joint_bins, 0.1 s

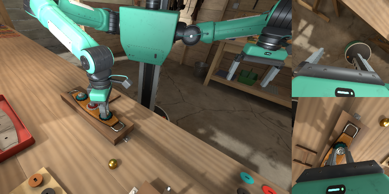R joints 106 15 -113 87 -73 72 140, 612 -15 66, 0 1 -100, 96 28 0, 28. L joints 6 106 8 118 110 -94 29, 414 474 216, 0 0 -100, 0 -100 0, 110. Torso joints 570. Base. Camera 938 207 430, -78 -16 -60, -27 96 8

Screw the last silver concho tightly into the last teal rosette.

129 127 126 127 130 127 152 88 128 128 128 128 128 128 128 255 128 128 128 128
